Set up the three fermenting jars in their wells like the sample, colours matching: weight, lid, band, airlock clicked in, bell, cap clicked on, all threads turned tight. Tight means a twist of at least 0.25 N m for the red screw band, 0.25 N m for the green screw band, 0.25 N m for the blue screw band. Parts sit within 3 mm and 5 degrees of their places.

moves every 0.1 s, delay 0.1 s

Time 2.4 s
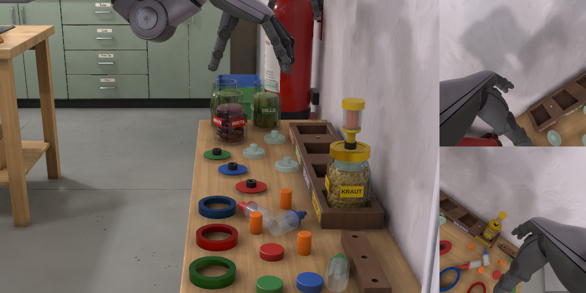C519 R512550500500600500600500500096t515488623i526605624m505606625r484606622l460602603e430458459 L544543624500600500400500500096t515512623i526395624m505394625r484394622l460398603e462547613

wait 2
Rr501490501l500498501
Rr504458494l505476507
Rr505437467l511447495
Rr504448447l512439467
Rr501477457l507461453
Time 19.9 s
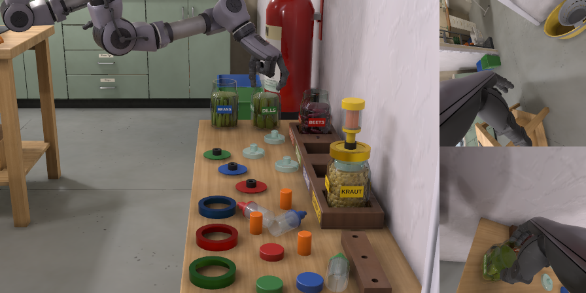C519 R532596659500600500591500459058t514510625i524581625m505583625r489540561l473538555e433560642 L393581799435573519436461433096t515512623i526395624m505394625r484394622l460398603e342558737

R500471482500501500500
R499469465500502500500r500501498l500501498
R498475450500502500500
R500482443500502500500r500501498l500501498
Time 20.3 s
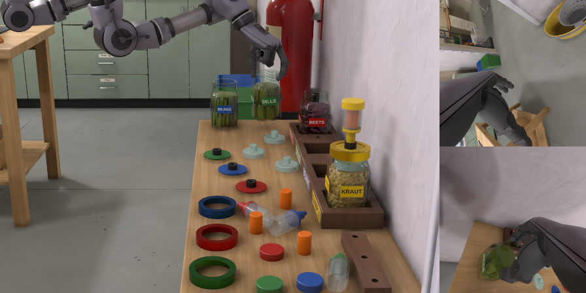C519 R531587652500600500591500458058t515510625i524581625m505583625r488541558l473539553e435561637 L393581799435574519436461433096t515512623i526395624m505394625r484394622l460398603e342558737

R502489439500502500500
R504491440499502500500
R507493440499502501500
R511494441499503501500
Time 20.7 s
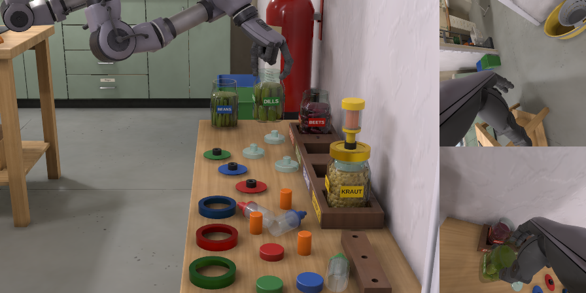C519 R532582627500600500589500455058t515510625i524581625m505583625r488542556l472540551e437559608 L393581799435574519436461433096t515512623i526395624m505394625r484394622l460398603e342558737

R519494444498503501500
R528495447498503500500
R539496456500503499500
R544499464501503498500
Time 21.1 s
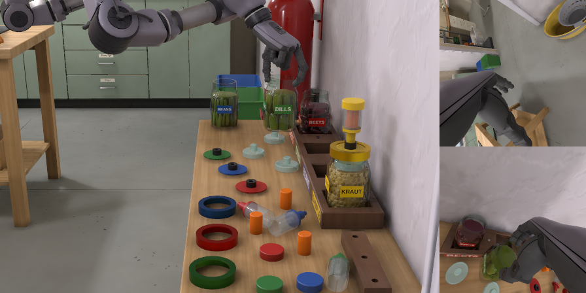C519 R539581604499600499588501452058t515510625i524581625m505583625r488542556l472540551e444546581 L392581799435574519436461433096t515512623i526395624m505394625r484394622l460398603e342558737

R542502473
R535505480500501499500
R526506487
R518505492500501499500
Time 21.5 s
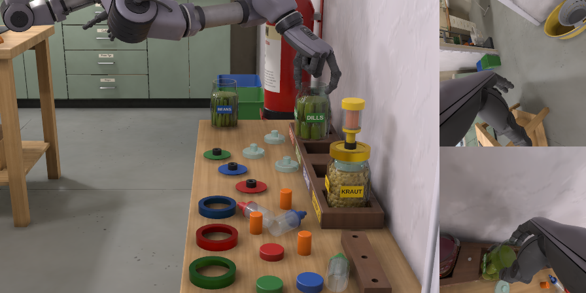C519 R555582592500600500586501449058t515510625i524581625m505583625r488542556l472540551e455540581 L393581799435573519436461433096t515512623i526395624m505394625r484394622l460398603e342558737

R509502497
hold
R501498501499500500500
hold
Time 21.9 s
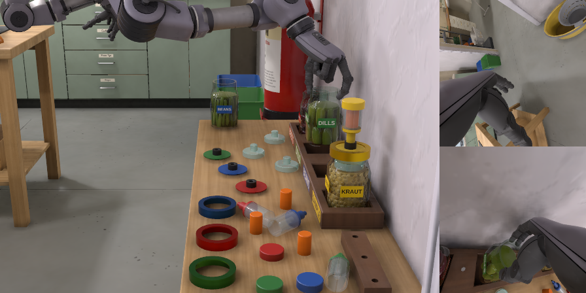C519 R560584589500600501586500448058t515510625i524581625m505583625r488542556l472540551e458541584 L392581799435573519436461433096t515512623i526395624m505394625r484394622l460398603e342558737

R500498500
R500499499
R501503500500501500500
R501507501501502500500
